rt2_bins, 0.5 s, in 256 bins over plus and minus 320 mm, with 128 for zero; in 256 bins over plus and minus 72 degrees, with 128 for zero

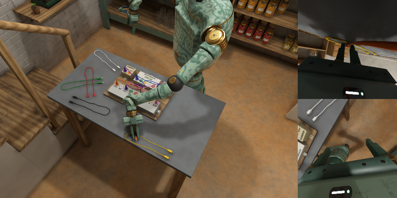R 387 -313 198, 21 -1 -98, -1 -100 1, 110. L 587 440 17, 11 82 -56, -99 13 0, 16. Base. Camera 706 1003 1195, -19 -55 -81, -94 33 0

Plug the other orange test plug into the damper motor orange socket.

0 128 128 128 128 128 128 0 128 128 127 128 127 128 254 128 128 128
